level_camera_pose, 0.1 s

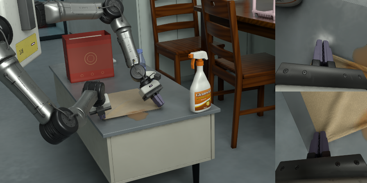R -203 685 1700, 6 83 55, 97 -18 17, 2. L 58 686 1791, 54 74 -41, -79 27 -55, 2. Base. Camera 714, -2 33 94, 100 7 0
R449671675506583555597482517002 L514671698554574459421527445002 B500500500

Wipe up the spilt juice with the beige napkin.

R448671673506583555597481517004 L513671696556572459422529445004
